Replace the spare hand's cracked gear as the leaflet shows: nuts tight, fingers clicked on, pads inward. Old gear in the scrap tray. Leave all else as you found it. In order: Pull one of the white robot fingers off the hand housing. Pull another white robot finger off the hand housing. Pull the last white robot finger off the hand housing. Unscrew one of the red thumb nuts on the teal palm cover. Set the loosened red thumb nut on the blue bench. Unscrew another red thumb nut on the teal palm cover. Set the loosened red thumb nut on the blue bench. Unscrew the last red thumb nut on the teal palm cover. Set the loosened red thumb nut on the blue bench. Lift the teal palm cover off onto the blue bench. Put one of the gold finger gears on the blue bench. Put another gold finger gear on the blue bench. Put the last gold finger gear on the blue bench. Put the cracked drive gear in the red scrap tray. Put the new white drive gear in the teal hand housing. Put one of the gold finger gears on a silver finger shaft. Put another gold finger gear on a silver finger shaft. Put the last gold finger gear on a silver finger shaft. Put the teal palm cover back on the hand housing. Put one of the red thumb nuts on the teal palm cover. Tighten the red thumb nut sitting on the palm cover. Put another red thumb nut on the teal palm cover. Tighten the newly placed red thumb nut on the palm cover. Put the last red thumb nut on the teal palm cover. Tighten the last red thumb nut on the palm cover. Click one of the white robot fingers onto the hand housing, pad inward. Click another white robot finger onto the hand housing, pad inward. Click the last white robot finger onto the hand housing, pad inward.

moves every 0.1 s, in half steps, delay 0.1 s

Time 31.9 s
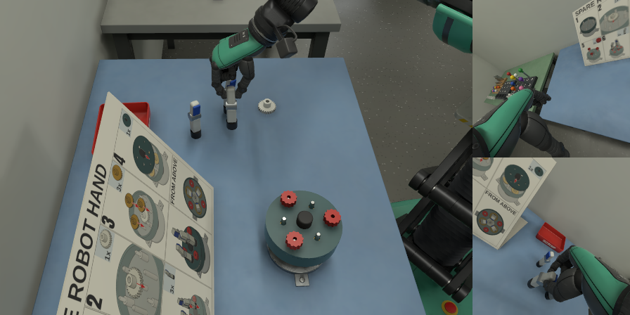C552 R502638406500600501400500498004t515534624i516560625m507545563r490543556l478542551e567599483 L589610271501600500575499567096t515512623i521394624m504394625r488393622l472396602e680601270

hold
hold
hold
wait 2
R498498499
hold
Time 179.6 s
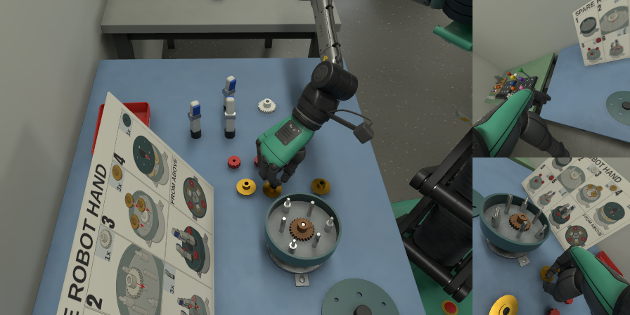C552 R527661368499600500416499445004t515531624i516555624m506544571r490541563l479539558e552596467 L589609271501600500575499566096t515512623i521394624m504394625r488393622l472396602e681600270

Rm500500502
Rm500500502r500499501l500500501
Rr500499501
Ri499501501
Ri499500501
Ri499499501
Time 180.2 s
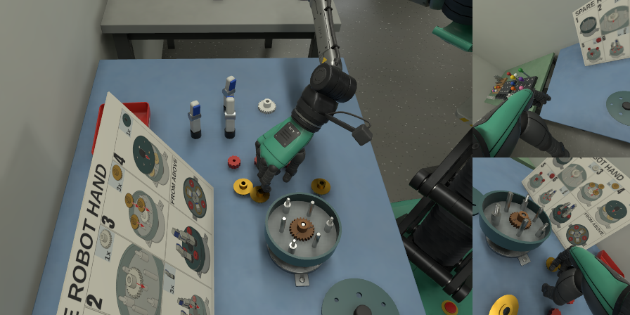C552 R527662368499600500416499445016t515527624i515572625m506544574r490540566l478539560e552596467 L589610271501600500575499567096t515512623i521394624m504394625r488393622l472396602e681600270

Ri500498500
R499496502i500497500
R499478502i500496499
R500456500
R501434498i500498499
R502420492e497478501
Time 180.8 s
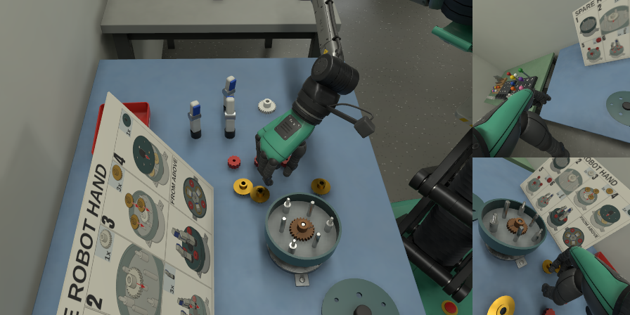C552 R527658368499600500416499445014t515527624i515568626m506544574r490540566l478539560e552595467 L589610271501600500575499567096t515512623i521394624m504394625r488393622l472396602e681600270

R506408478
R511408458
R516432433
R522458411
R525486399
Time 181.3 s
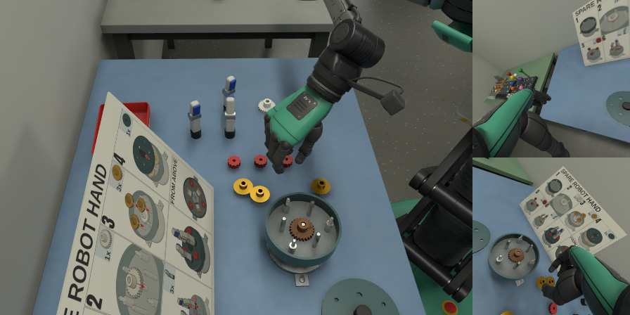C552 R529636360499600501416499446014t515527624i515567625m506544574r490540566l478539560e547590460 L589609271501600500575499567096t515512623i521394624m504394625r488393622l472396602e681600270

R525506403500502500500
R520518423
R513518450
R506512478
hold
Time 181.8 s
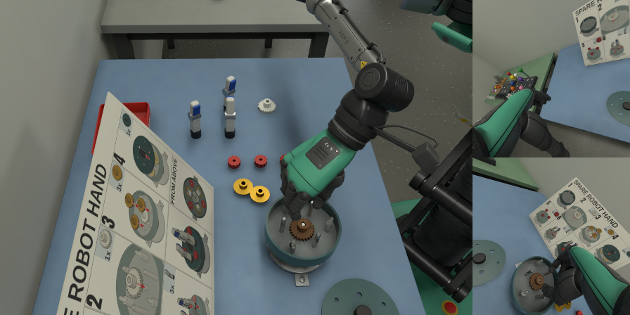C552 R535637337499600501416499446014t515527624i515567625m506544574r490540566l478539560e540589436 L589610271501600500575499567096t515512623i521394624m504394625r488393622l472396602e681600270

hold
hold
hold
R500506500500502500500
R500514500
R500520500500502500500e500500496
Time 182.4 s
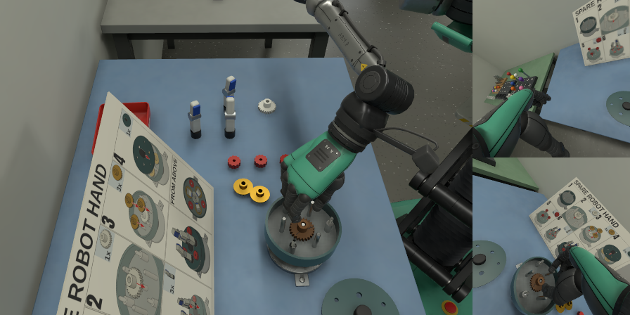C552 R534637337499600500416499446014t515527624i515567625m506544574r490540566l478539560e539590435 L589610271501600500575499567096t515512623i521394624m504394625r488393622l472396602e681600270

R499522502
R499524502
R499528502
R500528500
R500524500t500501500i500498500
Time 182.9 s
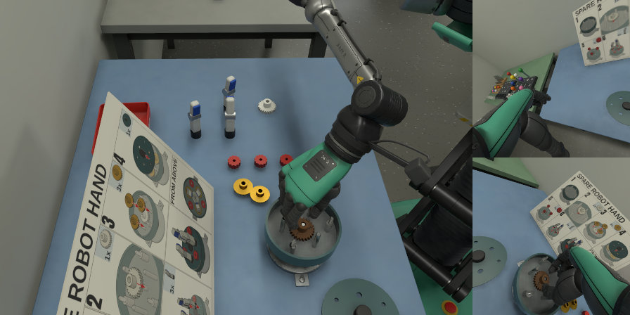C552 R534644337499600501415499447014t515527624i515567625m506544574r490540566l478539560e539591435 L589610271501600500575499567096t515512623i521394624m504394625r488393622l472396602e681600270

R502516501t500504500i500496500
hold
Rt500503500i500496500
R500498500500498500500t500503500i501496500
Rt500503500i501496500
